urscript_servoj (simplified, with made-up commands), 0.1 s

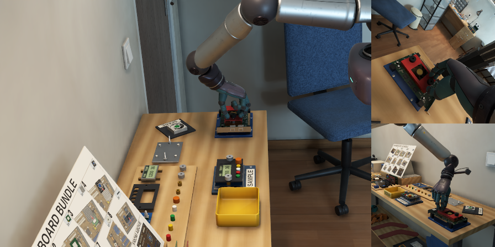R joints -13 79 -42 72 23 70 132, 503 -164 885, 1 -1 -100, -91 -42 -1, 27, tips 15 26 124, 24 68 125, 6 69 125, -10 40 66, -22 39 59. Torso joints 836. Base. Camera 335 1633 1756, 16 -88 -44, -99 -14 -8
servoj([-0.2335, 1.3827, -0.7347, 1.2553, 0.3960, 1.2276, 2.2978])
rq_move(182)
set_thumb([0.015, 0.026, 0.124])
set_index([0.024, 0.068, 0.125])
set_middle([0.006, 0.069, 0.125])
set_ring([-0.010, 0.040, 0.066])
set_little([-0.022, 0.039, 0.059])
set_torso([0.836])
set_base([0.000, 0.000, 0.0000])

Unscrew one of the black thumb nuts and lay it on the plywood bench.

servoj([-0.0766, 1.4245, -0.7204, 1.0862, 0.5830, 1.4886, 2.6517])
rq_move(199)
set_thumb([0.015, 0.032, 0.123])
set_index([0.023, 0.065, 0.125])
set_middle([0.006, 0.066, 0.124])
set_ring([-0.010, 0.040, 0.065])
set_little([-0.021, 0.039, 0.059])
set_base([0.000, 0.000, -0.0001])
